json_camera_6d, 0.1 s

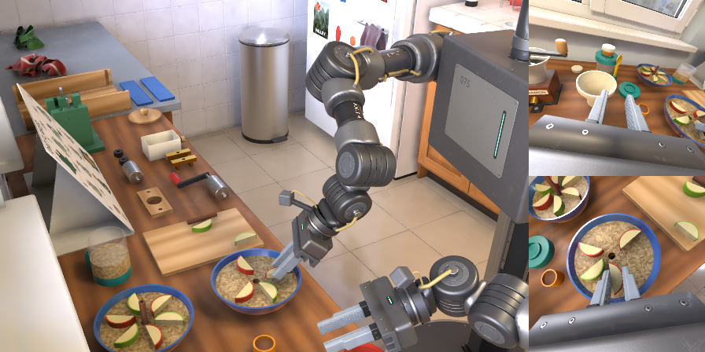R 30 184 1150, -59 70 41, -1 -52 86, 20. L 101 249 895, -92 38 4, -17 -51 84, 31. Camera 816, -1 -86 -51
{"right": {"position": [0.030, 0.184, 1.150], "rotation": [-0.811, -0.498, -0.308, -0.009, -0.516, 0.857], "gripper": 0.020}, "left": {"position": [0.101, 0.249, 0.895], "rotation": [-0.343, -0.773, -0.533, -0.168, -0.508, 0.845], "gripper": 0.031}}

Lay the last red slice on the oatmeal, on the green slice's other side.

{"right": {"position": [0.030, 0.191, 1.156], "rotation": [-0.815, -0.493, -0.306, -0.010, -0.515, 0.857], "gripper": 0.017}, "left": {"position": [0.101, 0.248, 0.896], "rotation": [-0.343, -0.773, -0.533, -0.168, -0.508, 0.845], "gripper": 0.031}}
